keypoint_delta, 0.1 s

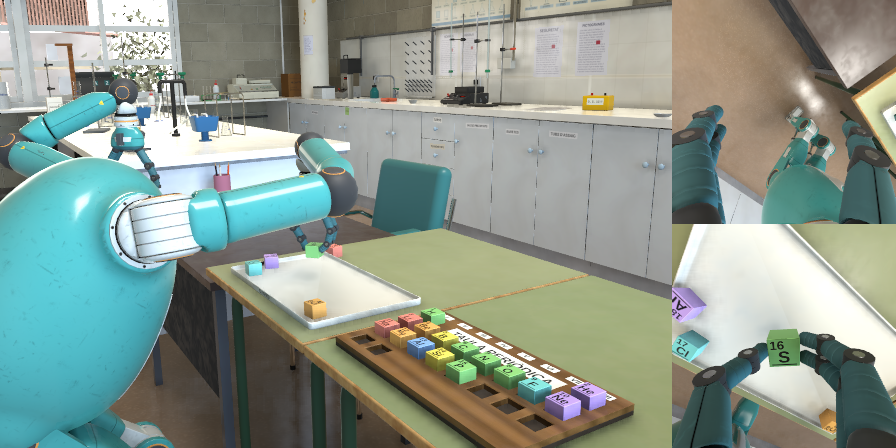R -61 404 1503, 1 100 1, 93 0 -36, 31, tips 0 -24 145, 12 24 146, -12 24 146. L -549 273 1696, -1 100 0, 97 1 -25, 126, tips 0 75 145, 12 -74 147, -12 -74 147. Base. Camera 1251, -1 23 97, 100 2 0

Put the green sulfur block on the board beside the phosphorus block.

R522492451516499497486499503t500504499i500496499m500497499 L500500500
